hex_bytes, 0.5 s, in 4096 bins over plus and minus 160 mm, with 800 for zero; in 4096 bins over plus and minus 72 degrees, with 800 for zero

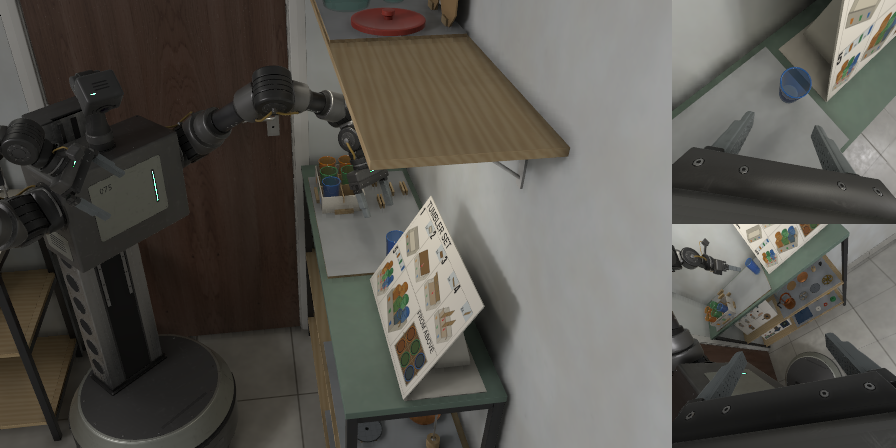R -500 761 1213, 65 73 22, -6 34 -94, 110. L 117 995 1511, 32 89 -34, -73 -1 -69, 80. Base. Camera 1964, 0 57 82, 100 0 0

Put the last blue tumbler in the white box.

800800800800800800000A1687499A7F080082B45F800800800
